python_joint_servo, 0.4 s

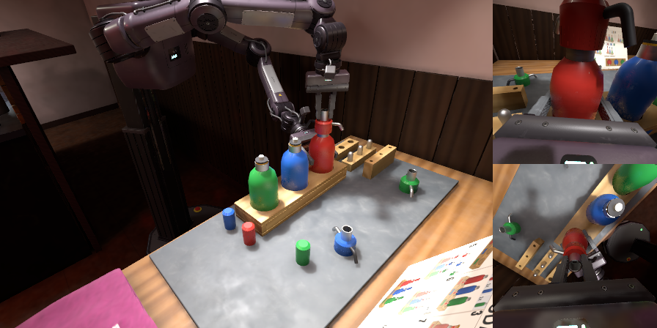R joints 105 -7 -140 33 -72 51 26, 662 -102 248, 0 0 -100, -97 -26 0, 24. L joints 65 11 -117 58 28 -4 -95, 666 -107 103, 66 -72 -21, -74 -67 0, 78. Torso joints 783. Base. Camera 744 -907 585, -34 78 -53, 93 35 -8
right.servo_j([1.836, -0.120, -2.439, 0.571, -1.261, 0.888, 0.453])
right.gripper.move(0.024)
left.servo_j([1.134, 0.200, -2.050, 1.004, 0.490, -0.062, -1.650])
left.gripper.move(0.078)
torso.move(0.783)
base.move(0.000, 0.000, 0.000)

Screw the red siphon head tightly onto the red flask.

right.servo_j([1.833, -0.110, -2.408, 0.577, -1.271, 0.855, 1.279])
right.gripper.move(0.012)
left.servo_j([1.133, 0.201, -2.050, 1.006, 0.494, -0.063, -1.651])
left.gripper.move(0.062)
